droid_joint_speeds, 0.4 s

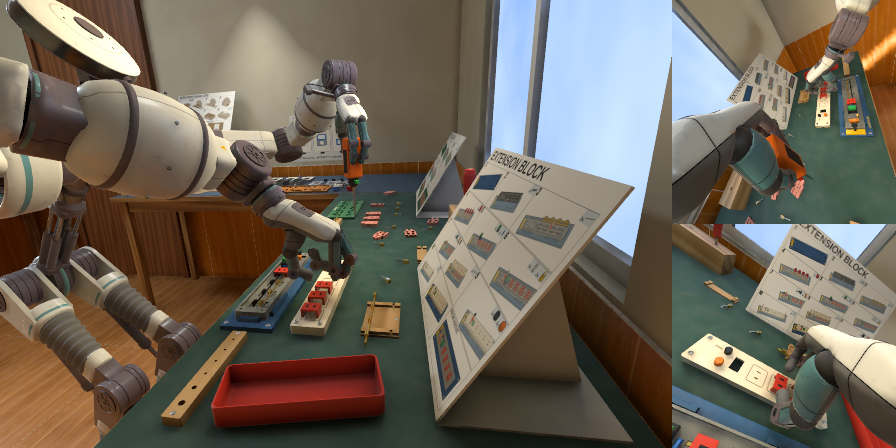R joints -35 139 62 119 52 -61 88, 741 -77 44, 5 1 -100, 100 8 5, 19, tips 24 30 134, 25 84 136, 9 54 84. L joints 110 64 -49 108 96 -81 -7, 703 288 241, -1 0 -100, -64 77 1, 36, tips 22 -29 153, 30 -85 154, 6 -86 154. Torso joints 277. Base. Camera 975 -629 329, -33 90 -28, 95 32 -6

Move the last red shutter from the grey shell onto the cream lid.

[0.01, 0.02, 0.04, 0.24, -0.05, -0.19, 0.20, 0.79, 0.000, 0.001, -0.003, 0.000, 0.000, 0.000, 0.000, 0.003, 0.011, 0.01, 0.00, 0.00, 0.00, 0.00, -0.01, 0.00, 0.82, 0.000, 0.000, 0.000, 0.000, 0.000, 0.000, 0.000, 0.000, 0.000, -0.004, 0.000, 0.000, 0.000]
